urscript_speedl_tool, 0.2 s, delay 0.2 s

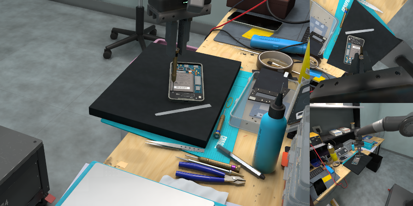R 57 400 765, 0 100 0, -89 0 -46, 13. Camera 532, 2 57 82, 100 -4 0

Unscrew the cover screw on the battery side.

speedl(in_tool([0.001, -0.002, 0.000, -0.01, 0.01, -2.14]), a=5)
rq_move(234)
